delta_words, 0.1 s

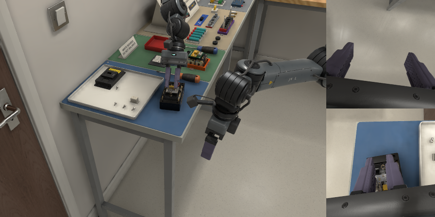R 23 646 909, -13 77 -63, -98 0 19, 22. L 137 633 603, -12 99 9, 47 -2 88, 94. Base. Camera 742, -1 64 77, 100 1 0

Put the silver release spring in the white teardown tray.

R left 1 up 1 near 1 tipaway 0 L right 0 B500500500
